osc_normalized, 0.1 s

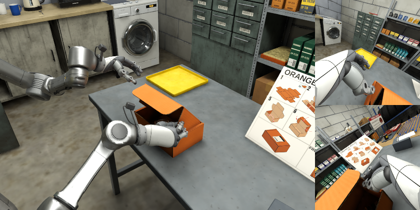R 725 -222 130, 81 47 -35, 50 -86 0, 0, tips 17 40 135, 25 55 136, 6 54 133, -11 46 60. L 691 57 207, 63 -47 -62, -60 -80 1, 60, tips 12 -13 134, 26 -89 135, 7 -89 136, -11 -43 71. Base. Camera 352 -799 667, 38 75 -55, 89 -46 -3

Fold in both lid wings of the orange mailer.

[0.000, 0.000, 0.000, 0.000, 0.000, 0.000, 0.99, 0.000, 0.000, 0.000, -0.002, -0.006, -0.005, 0.000, 0.000, 0.000, 0.000, 0.000, 0.000, 0.009, -0.022, 0.034, 0.059, 0.069, -0.032, -0.53, -0.004, 0.023, -0.003, 0.000, -0.018, 0.000, 0.000, -0.021, 0.000, 0.000, 0.000, 0.000, 0.000, 0.000, 0.000]
